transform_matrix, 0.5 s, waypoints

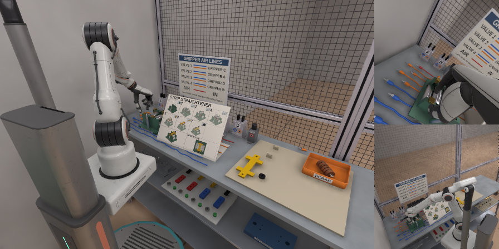R 576 250 138, 0 0 -100, 96 -29 0, 21, tips 21 37 177, 22 96 178, 9 62 105, -14 57 94, -31 56 84. Base. Camera -408 -561 640, 80 39 -45, 43 -90 -2
matrix: 0.287 0.958 -0.004 0.576 0.958 -0.287 -0.001 0.250 -0.003 -0.003 -1.000 0.138; gripper: 0.021; thumb: 0.021 0.037 0.177; index: 0.022 0.096 0.178; middle: 0.009 0.062 0.105; ring: -0.014 0.057 0.094; little: -0.031 0.056 0.084
base: 0.000 0.000 0.000

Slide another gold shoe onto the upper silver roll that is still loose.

matrix: 0.296 0.955 -0.004 0.576 0.955 -0.296 -0.002 0.249 -0.003 -0.003 -1.000 0.116; gripper: 0.020; thumb: 0.021 0.036 0.177; index: 0.021 0.096 0.178; ring: -0.014 0.057 0.093
